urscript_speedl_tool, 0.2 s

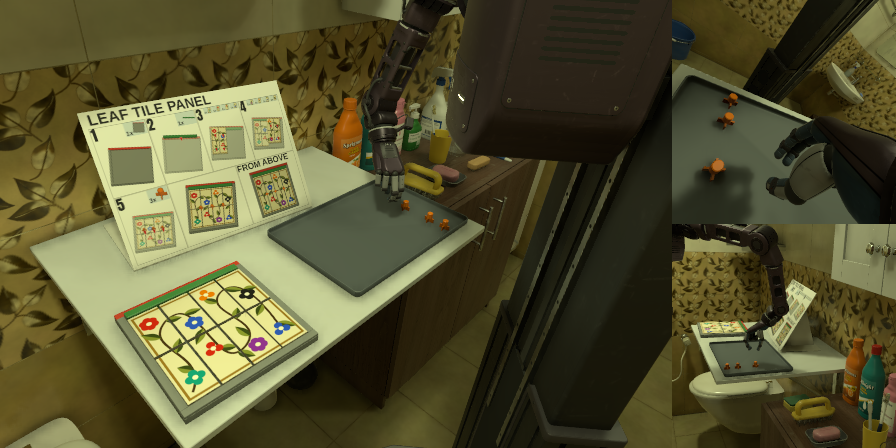R 151 511 909, 0 100 0, 25 0 -97, 21, tips 12 23 104, 20 57 105, 5 57 105, -8 34 56, -18 33 50. Base. Camera 577, 3 55 83, 100 -5 0

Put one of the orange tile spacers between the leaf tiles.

speedl(in_tool([0.132, -0.074, 0.031, -0.01, 0.00, 0.73]), a=5)
rq_move(186)
set_thumb([0.000, 0.000, 0.000])
set_index([0.000, 0.000, 0.000])
set_middle([0.000, 0.000, 0.000])
set_ring([0.000, 0.000, 0.000])
set_little([0.000, 0.000, 0.000])
set_base([0.000, 0.000, 0.00])
